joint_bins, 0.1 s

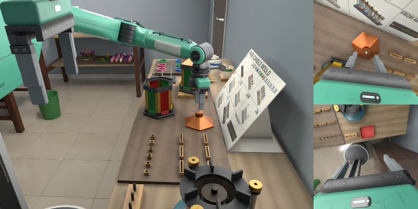R joints 125 68 -101 130 -67 98 -118, 404 -297 433, 0 0 -100, 0 -100 0, 110. L joints 64 37 -73 75 69 -85 46, 686 270 105, 1 0 -100, 17 -99 1, 52. Torso joints 733. Base. Camera 594 -660 575, -8 89 -45, 100 7 -3

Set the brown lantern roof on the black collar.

128 128 128 128 128 128 128 255 126 127 128 126 127 130 127 120 128 128 128 128
